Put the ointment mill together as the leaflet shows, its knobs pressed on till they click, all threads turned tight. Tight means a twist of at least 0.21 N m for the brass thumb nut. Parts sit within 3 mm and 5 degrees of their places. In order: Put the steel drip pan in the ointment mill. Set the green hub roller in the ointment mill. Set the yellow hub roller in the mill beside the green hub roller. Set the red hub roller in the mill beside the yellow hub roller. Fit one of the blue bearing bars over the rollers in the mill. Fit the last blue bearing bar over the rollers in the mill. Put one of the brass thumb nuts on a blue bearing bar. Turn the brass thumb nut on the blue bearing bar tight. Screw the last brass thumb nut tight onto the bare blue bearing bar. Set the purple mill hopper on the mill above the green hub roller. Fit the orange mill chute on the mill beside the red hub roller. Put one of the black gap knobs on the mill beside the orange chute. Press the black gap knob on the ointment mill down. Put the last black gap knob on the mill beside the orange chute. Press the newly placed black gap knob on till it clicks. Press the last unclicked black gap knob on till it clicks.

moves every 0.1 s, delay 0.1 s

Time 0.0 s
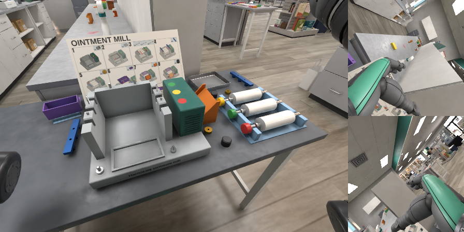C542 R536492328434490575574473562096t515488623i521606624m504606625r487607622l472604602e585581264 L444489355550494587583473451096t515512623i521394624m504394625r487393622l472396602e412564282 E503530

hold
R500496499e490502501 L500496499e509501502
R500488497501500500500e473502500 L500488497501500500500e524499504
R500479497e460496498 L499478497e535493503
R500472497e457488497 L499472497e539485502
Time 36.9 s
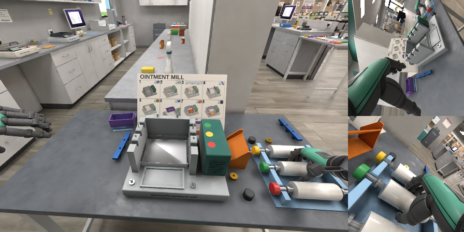C536 R612620332502599517507483598056t515511625i521582626m504581626r487581622l473583611e627543225 L403569320507586550407524472096t515512623i521394624m504394625r487393622l472396602e392588235 E503530

Ri500495500m500495500r500495500l499503498
Rt500504500i500495500m500494500r500495500l499508498
Rt500504500i500494500m500499500r500499500
Rt500500499i500494500
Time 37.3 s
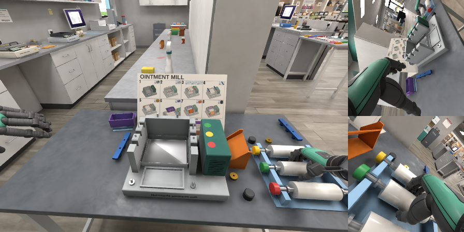C536 R612620333502599517507483598047t515515625i521577626m504576626r487577622l473586610e627543224 L403569320507586550407524472096t515512623i521394624m504394625r487393622l472396602e392588235 E503530

Rt500510499i500495499m500496499r500498500
Rt502531492i500484496m500489497r500495499l500499500
Rt505549481i499474492m500484495r501493499l500498501
Rt506552477i499471491m501483495r501492498l500497501
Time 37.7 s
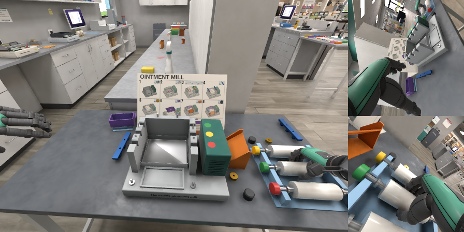C536 R612620332502599517506483598042t515518624i521575625m504575625r487576622l473589609e627543224 L403569320507586550407524472096t515512623i521394624m504394625r487393622l472396602e392588235 E503530

Rt506552476i499470490m501482494l500497501
Ri500469490m501481494l500498500
hold
hold
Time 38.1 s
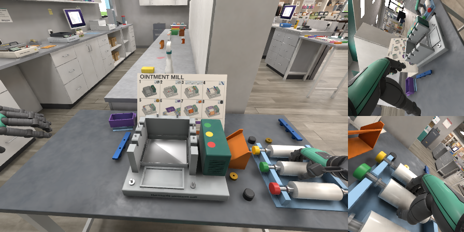C536 R612620332502599517506483598042t516519624i521575625m504575625r488576621l473586610e627543225 L403569320507586550407524472096t515512623i521394624m504394625r487393622l472396602e392588235 E503530

Rl500499500
hold
hold
R500498501
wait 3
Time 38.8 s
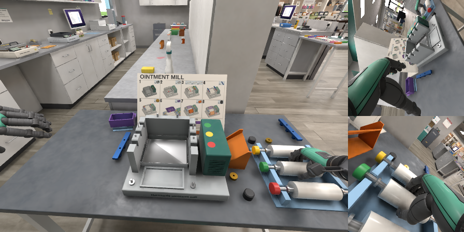C536 R612620333502599517506483598042t516518624i521575625m504575625r488576621l473585610e627543225 L403569320507586550407524472096t515512623i521394624m504394625r487393622l472396602e392588235 E503530

R500485500
R499471500
R495455502501497498500
R488448502500494496500
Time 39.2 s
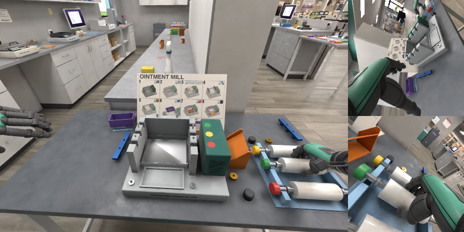C536 R612612333502599517505483598042t517518625i521575625m504574625r488575621l473585610e627539222 L403569320507587550407524472096t515512623i521394624m504394625r487393622l472396602e392588235 E503530

R476451505500487490500
R465461508499481486500
R458470510499477484500
R459472511499476483500
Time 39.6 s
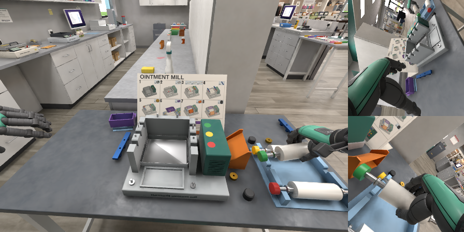C536 R600596336515597518479486597042t517518625i521575625m504574625r488575621l473585610e627540225 L403569320507586550407524472096t515512623i521394624m504394625r487393622l472396602e392588235 E503530

R459473510499476483500e496517524
R459473509499477483500
R459473509499477483500t502552475l500499500
R459474508499477483500
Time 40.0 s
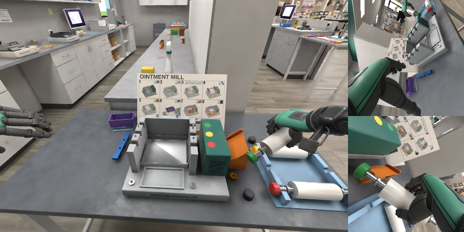C536 R585586340532592524446497584042t518518625i521575625m504574625r488574621l473585610e625548236 L403569320507586550407524472096t515512623i521394624m504394625r487393622l472396602e392588235 E503530

R459473509499476483500
R460474508499476483500
R460474508499477484500
R460475508499477484500
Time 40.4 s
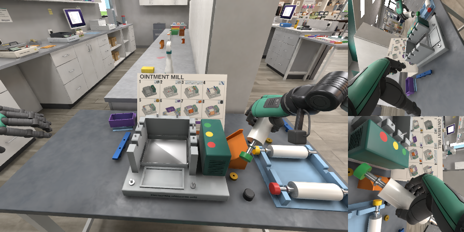C536 R569576345543583535423514562042t518518624i521575625m504574625r488575621l473584610e619552252 L403569320507587550407524472096t515512623i521394624m504394625r487393622l472396602e392588235 E503530

R460476508499477483500
R460478508500477483500
R461481507500476483500e475490534
R461485507499476483500e475489531
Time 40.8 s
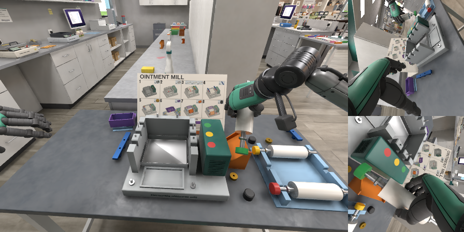C536 R553568349548573549412535534041t518519624i521575626m504575625r488575621l473584610e609551267 L403569320507587550407524472096t515512623i521394624m504394625r487393622l472396602e392588235 E503530

R462492507499477483500e473490529
R461498507499477483500t500552475l500499500
R462502508499477483500
R462504508499477483500
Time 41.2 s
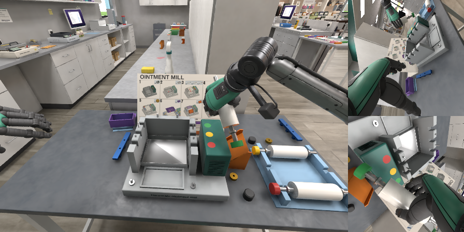C536 R538567354546562563417556504041t517519624i521575626m504575625r488575621l473583610e598548278 L403569320507587550407524472096t515512623i521394624m504394625r487393622l472396602e392588235 E503530

R463506507499477483500
R463505507499476483500
R463505507499476483500
R463505508499477484500
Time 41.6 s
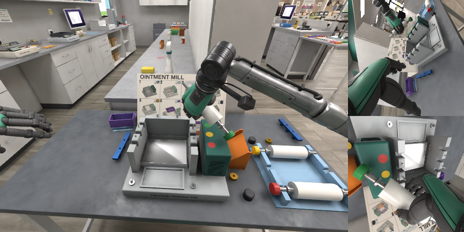C536 R522570358536554576437574478042t516519624i521575626m504575626r488576621l473583610e585545286 L403569320507587550407524472096t515512623i521394624m504394625r487393622l472396602e392588235 E503530

R463506508499477484500
R464507508499477483500
R464508508499476483500
R464509508499476483500
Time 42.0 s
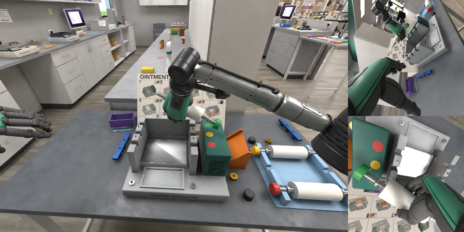C536 R507573362522549585466585460042t515519624i521575626m504575626r488576621l473583610e571543291 L403569320507587550407524472096t515512623i521394624m504394625r487393622l472396602e392588235 E503530

R464514508500477483500
R467520507500479484500
R478525504499485490500
R491525501499493495500
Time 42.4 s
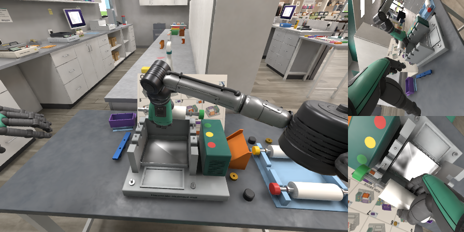C536 R494582366506547588497588454042t514519624i521575626m504576626r488577621l473583610e558543293 L404569320507587550407524472096t515512623i521394624m504394625r487393622l472396602e392588235 E503530

R499517499500498499500
Rt504550476l500499500
hold
hold
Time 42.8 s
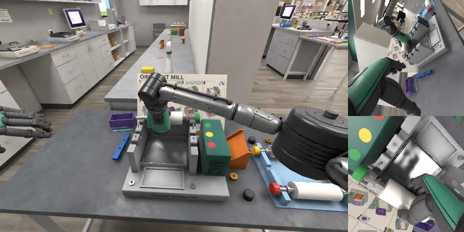C536 R493586366505547588498589454042t514519624i521575626m504576626r488577621l473582610e558545293 L403569320507587550407524472096t515512623i521394624m504394625r487393622l472396602e392588235 E503530

hold
hold
R501498498
hold
hold
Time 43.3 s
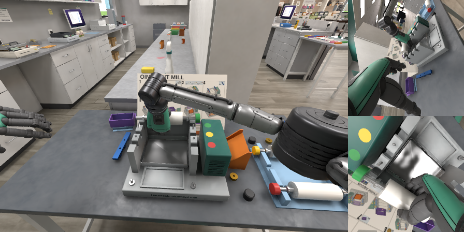C536 R493586366505547588498588453042t514519624i521575626m504576626r488577621l473582610e558545293 L403569320507587550407524472096t515512623i521394624m504394625r487393622l472396602e392588235 E503530

hold
R501500494500501500500t505550476i499468489l500499500
R503502491499502501500
R503502492
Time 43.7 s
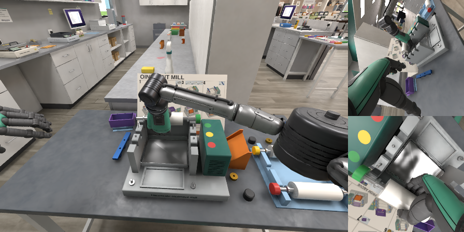C536 R494587364506547588497588453042t514519624i522575626m505576626r488577621l472581610e559546293 L403569320507587550407524472096t515512623i521394624m504394625r487393622l472396602e392588235 E503530

R502500496
R500503498e501499500
R500508499e500501500
R500511499e500503500
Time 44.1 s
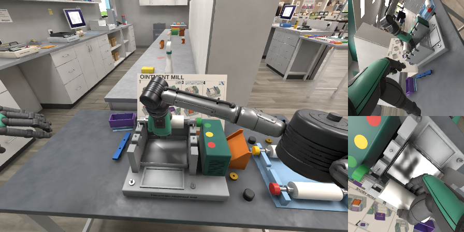C536 R494590364506547588497588453042t515519624i522575626m505576626r488577621l472581610e560546293 L403569320507587550407524472096t515512623i521394624m504394625r487393622l472396602e392588235 E503530

R500511498
R500506498
Rt506550476l500499500
hold
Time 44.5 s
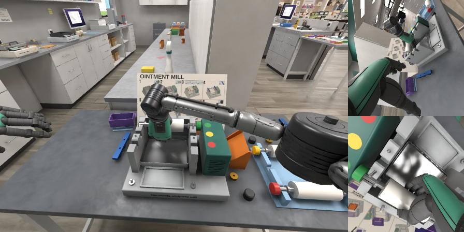C536 R494593363506547588496588453042t515519624i522575626m505576626r488577621l472581610e560547293 L403569320507587550407524472096t515512623i521394624m504394625r487393622l472396602e392588235 E503530

hold
R500500499
R500503499t503540485i498475493m500485495r500494499
R500503499t500515497i499491499m500495499r500498500
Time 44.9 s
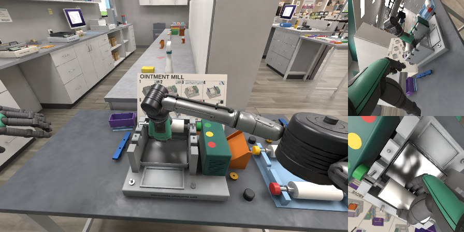C536 R494594364506547588497588453042t516519624i522576626m505576626r488577621l472580610e560548293 L403569320507586550407524472096t515512623i521394624m504394625r487393622l472396602e392588235 E503530

R500501498t500499500i501500500m500501500r500501500l500501500
R500500497t499498500i501500500r500501500l500502500
R500500497
R500501498t500498500i500499500m500499500r500501500l500502500
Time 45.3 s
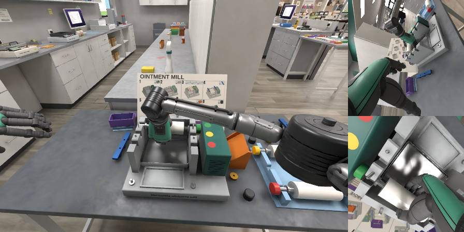C536 R494595363506547588497588453048t516518624i522580626m505580626r488580622l472582610e560548293 L403569320507586550407524472096t515512623i521394624m504394625r487393622l472396602e392588235 E503530

R500501499t500492499i500504499m500504499r500506500l500507499
R500502499t500489500i499509499m500510499r500512500l500512498
R500502499t499495500i499506499m499506499r500508500l500507499
R500504498t499495501i499507500m499507500r500508500l500507498
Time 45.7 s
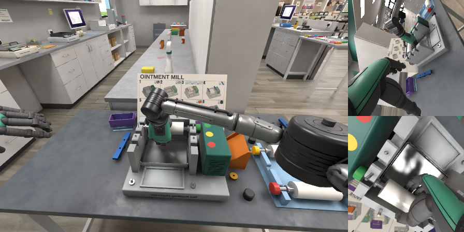C536 R494596363506547588497588453064t516509624i522587625m504588625r488590622l472592608e560549293 L403569320507586550407524472096t515512623i521394624m504394625r487393622l472396602e392588235 E503530

Rt499497500i500502500m500502500r500502500l500503499
R500502499i500499500m500499500r500499500l500501499
Rt500499500r500497500l500498501
Rr500496500l500497501
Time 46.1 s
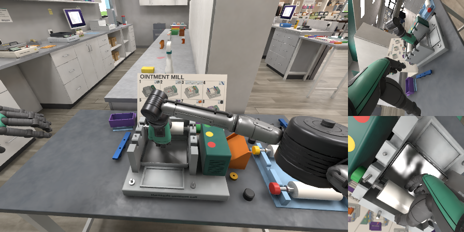C536 R494597363506547588497588453067t515506624i521588625m504588625r488590622l472594608e560549293 L403569320507586550407524472096t515512623i521394624m504394625r487393622l472396602e392588235 E503530

Rl500497501
R500498498l500497501
R499494489
R500488479500501501500
R505481475501504504500
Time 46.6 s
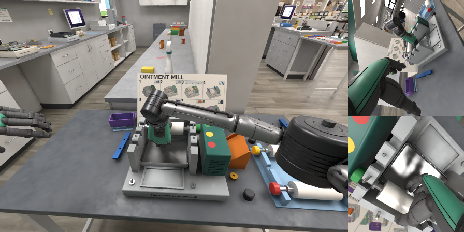C536 R493596360506547588497588453067t515506624i521588625m504588625r488588622l472590609e562549292 L403569320507586550407524472096t515512623i521394624m504394625r487393622l472396602e392588235 E503530

R514475478501509508500
R525471487501515513500
R533469496501520517500i500499500
R538469501501522519500t500501500
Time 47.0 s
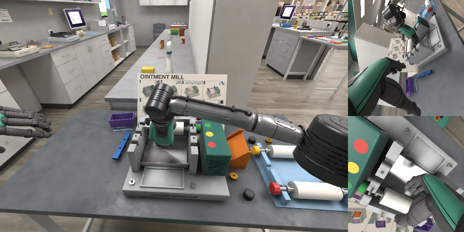C536 R500585352513547587478587456067t515506624i521588625m504588625r488588622l472590609e574548291 L403569320507586550407524472096t515512623i521394624m504394625r487393622l472396602e392588235 E503530

R539470501501523519500
R538475501501523519500
R538481501501522519500
R538490501501522520500
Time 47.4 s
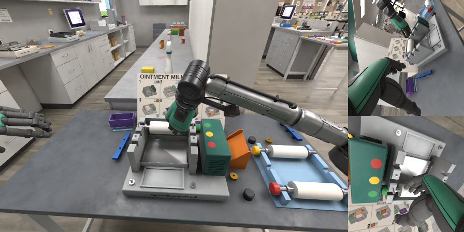C536 R517574352527551581443577470066t515507624i521587625m504588625r488588622l472590609e588548285 L403569320507586550407524472096t515512623i521394624m504394625r487393622l472396602e392588235 E503530

R539497501501522520500m500499500l501499500e534507478
R539503501501522519500
R539506501502522519500
R539508501502522519500
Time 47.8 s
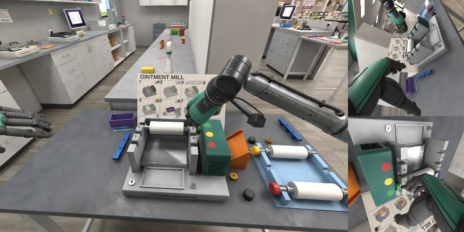C536 R533574352536559572418557494066t515507624i521587625m504587625r488588622l473589609e601552275 L403569320507586550407524472096t515512623i521394624m504394625r487393622l472396602e392588235 E503530

R539508501501522519500
R540508501501522519500
R540509501501522519500r500499500
R540510501502522519500
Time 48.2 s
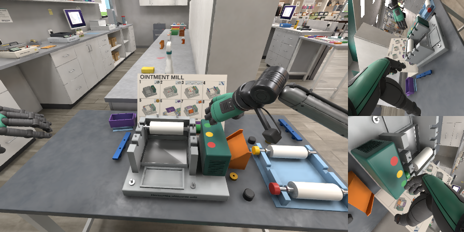C536 R549578352540568561408533523065t515507624i521587625m504587625r488588622l473589609e611556263 L403569320507586550407524472096t515512623i521394624m504394625r487393622l472396602e392588235 E503530

R540511501501522519500
R540512502501522519500
R540513502501522519500
R540514501502523519500
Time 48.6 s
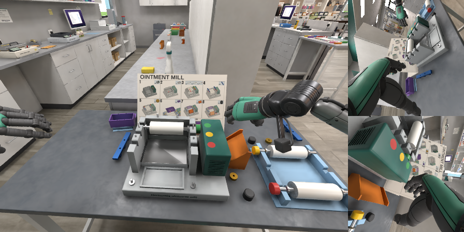C536 R565583352538578550415508551065t515507624i521587625m504587625r488587622l473589609e618556250 L403569320507586550407524472096t515512623i521394624m504394625r487393622l472396602e392588235 E503530

R541514501502523519500i500499500
R541514501501522519500t500501500
R541514501501522519500
R541514500502522519500
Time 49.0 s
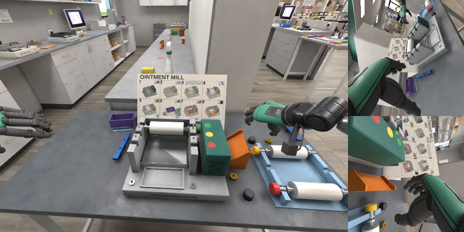C536 R581589352530586541436486576065t515507624i521586625m504587625r488587622l473589609e623554240 L403569320507586550407524472096t515512623i521394624m504394625r487393622l472396602e392588235 E503530

R541515500502522519500e507490482
R541514500501522519500e506490485
R541515500501522520500m500499500
R541515500501522519500
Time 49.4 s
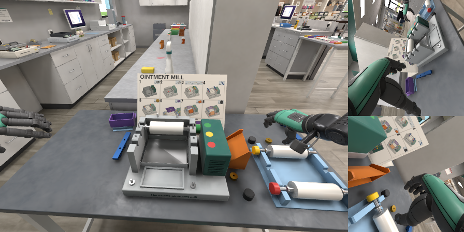C536 R598595352517592535469471591064t515507624i521586625m504587625r488587622l473589609e625550233 L403569320507586550407524472096t515512623i521394624m504394625r487393622l472396602e392588235 E503530

R540516500501522518500
R532518500501518515500
R523519500501513511500
R512513500501506506500
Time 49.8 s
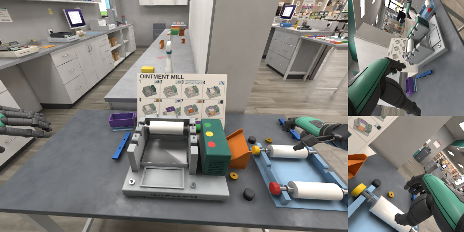C536 R612602352504594534502466594064t515507624i521586625m504586625r488587622l473589609e626550231 L403568320507586550407524472096t515512623i521394624m504394625r487393622l472396602e392588235 E503530

R504505500
hold
hold
hold
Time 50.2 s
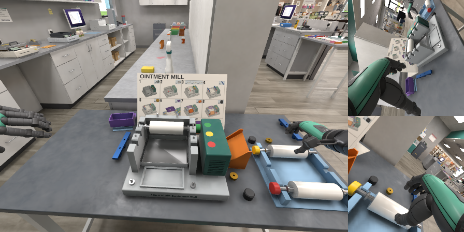C536 R614604352502594534507466594064t515507624i521586625m504586625r488587622l473589609e626551230 L403569320507586550407524472096t515512623i521394624m504394625r487393622l472396602e392588235 E503530

hold
R500500501
hold
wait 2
R500510498
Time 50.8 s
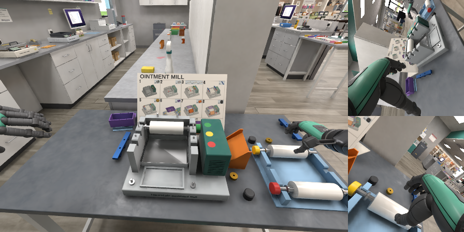C536 R614604352502594534506466594064t515507624i521586625m504586625r488587622l473589609e626551231 L403569320507586550407524472096t515512623i521394624m504394625r487393622l472396602e392588235 E503530

R500522496
R500530498499501500500
R500529503
R500526505
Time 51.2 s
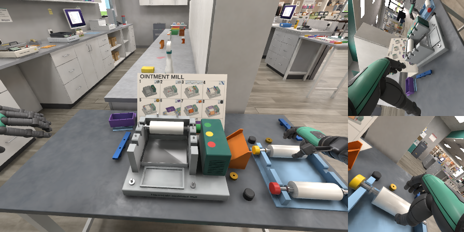C536 R614613351503594534507466594064t515507624i521586625m504586625r488587622l473589609e624556232 L403568320507586550407524472096t515512623i521394624m504394625r487393622l472396602e392588235 E503530

R500520504
R500511502
hold
hold
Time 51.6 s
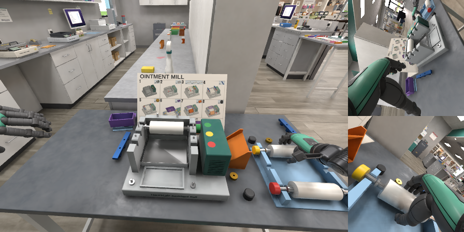C536 R614620353503594534507466594064t515507624i521586625m504586625r488587622l473589609e623559233 L403569320507586550407524472096t515512623i521394624m504394625r487393622l472396602e392588235 E503530

Rt500502500i500496500m500497500r500498500l500496500
Rt500505500i500494500m500495500r500495500l500494500
Ri500494500m500495500l500494500
Rt500504500i500495500m500495500r500495500l500495500
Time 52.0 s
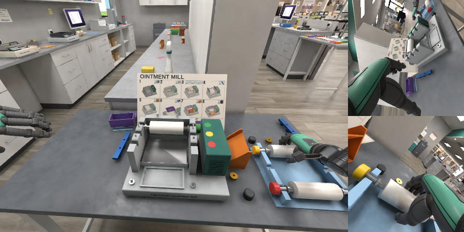C536 R614620353503594534507466594055t515511624i521581625m504582625r488583622l473583609e623559233 L403569320507586550407524472096t515512623i521394624m504394625r487393622l472396602e392588235 E503530

Rt500504500i500495500m500495500r500495500l500494500
Rt500504500i500495500m500495500r500495500l500494500
Rt500504500i500500501m500495500r500495500l500495500
Rt500504500i500501500m500500499r500495500l500495500
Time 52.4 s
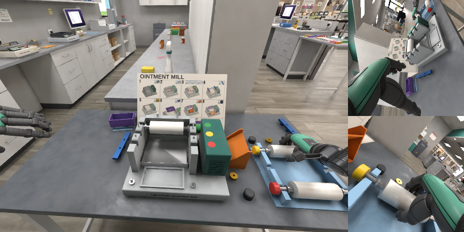C536 R614620353503594534507466594048t515515625i521578626m504577626r488576622l473575609e623559233 L403569320507586550407524472096t515512623i521394624m504394625r487393622l472396602e392588235 E503530

Rt500510499i500495499m500497499r500494500l500498500
Rt502531492i499483496m500492497r500496499
Rt505548481i499474493m500485496r500493498l500497500
Rt506552477i499472492m501484496r500491498l500496500
Rt506552476i499470491m501482495r500492498
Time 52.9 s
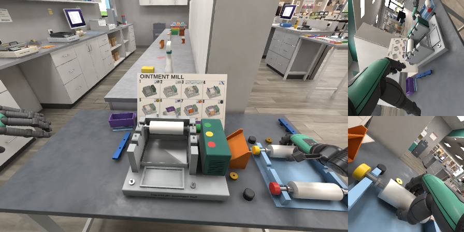C536 R614620353503594534507466594043t515518624i521575625m504576625r488576622l473574609e623559233 L403569320507586550407524472096t515512623i521394624m504394625r487393622l472396602e392588235 E503530

Ri499470491l500496500
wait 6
R500498500
hold
hold
R500484500
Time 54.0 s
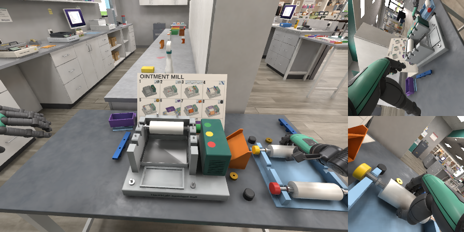C536 R614620353503594533506466594042t516518624i520575625m504575625r487575621l472573609e623559233 L403569320507586550407524472096t515512623i521394624m504394625r487393622l472396602e392588235 E503530

R498469500500499500500t505552475l501496500
R490453500501495496500
R480447499500490491500
R470442499500484487500
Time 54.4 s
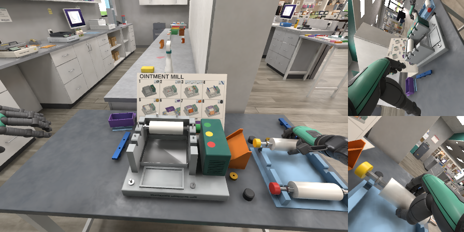C536 R610606353506594534498467594042t518518624i520575625m504575625r487574621l473571609e625553232 L403568320507586550407524472096t515512623i521394624m504394625r487393622l472396602e392588235 E503530

R465443499499480485500
R460453499499478484500t501552475i500469490l501497500
R458464499499477483500
R457472499499476482500
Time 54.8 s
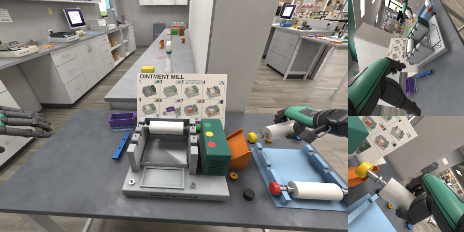C536 R595587353517592535463473589042t518518624i520575625m504575625r487574621l473571609e625550235 L403568320507586550407524472096t515512623i521394624m504394625r487393622l472396602e392588235 E503530

R458475499499476481500
R457477499499476482500e492503524
R457477498499476482500
R458477498499476482500
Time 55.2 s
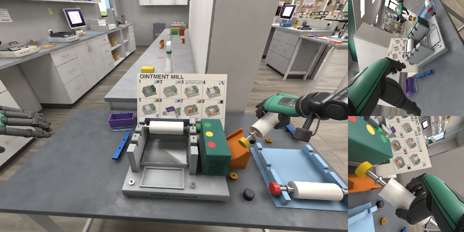C536 R579579353528587542430488571042t518518624i520575625m504575625r487574621l473571609e622552244 L403569320507587550407524472096t515512623i521394624m504394625r487393622l472396602e392588235 E503530

R458478498498476482500t499552475i501469490r501494499
R458479498498476482500
R458479498499476481500
R458481498499476481500
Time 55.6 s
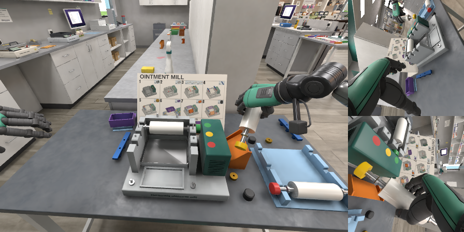C536 R562571353534580550410511543042t517518624i522575625m504575625r488574621l473571609e616553257 L403569320507587550407524472096t515512623i521394624m504394625r487393622l472396602e392588235 E503530

R459483498499476482500
R459488498499476482500
R459493498499476482500
R459498497498476482500
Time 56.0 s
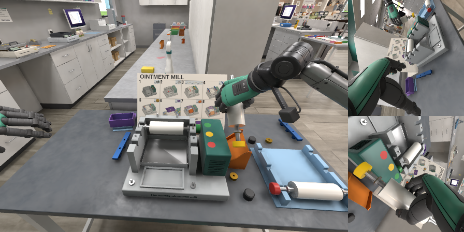C536 R546566354534571561407536511042t517518624i522575625m504575625r488575621l473572609e606551270 L403569320507587550407524472096t515512623i521394624m504394625r487393622l472396602e392588235 E503530

R460501497498476482500
R460503498499476482500e472490524
R460505498499477482500t498552475i498470490m500483495r501493499e471490523
R460507497499477482500e470490521
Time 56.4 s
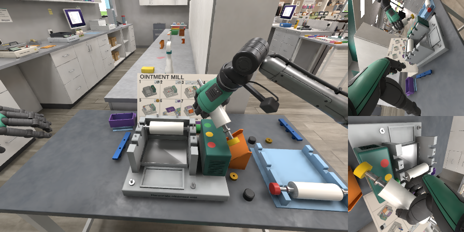C536 R529568354530565570421558480042t517519624i522575625m504575625r488575621l473572609e595547280 L403569320507586550407524472096t515512623i521394624m504394625r487393622l472396602e392588235 E503530

R461509497499476481500
R461508498499476481500
R461509498499476482500
R461509498499476482500
